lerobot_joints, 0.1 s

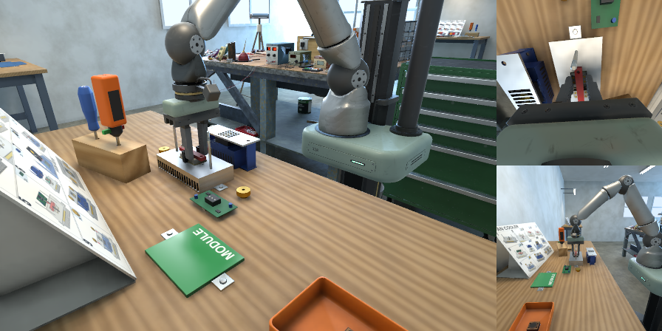R joints 25 28 21 105 -13 49 -87, 530 -72 62, 0 0 -100, 100 -1 0, 27. Torso joints 501. Base. Camera 875 474 321, -61 -67 -42, -73 68 -2
{"j1.pos": 25.2, "j2.pos": 27.6, "j3.pos": 21.5, "j4.pos": 105.5, "j5.pos": -13.1, "j6.pos": 49.4, "j7.pos": -86.6, "grip.pos": 24, "t1.pos": 501.2, "forward.pos": 0.0, "left.pos": 0.0, "turn_left.pos": 0.0}

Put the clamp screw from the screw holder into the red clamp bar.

{"j1.pos": 25.4, "j2.pos": 27.0, "j3.pos": 21.7, "j4.pos": 105.2, "j5.pos": -12.8, "j6.pos": 50.3, "j7.pos": -86.8, "grip.pos": 24, "t1.pos": 501.3, "forward.pos": 0.0, "left.pos": -0.2, "turn_left.pos": 0.0}
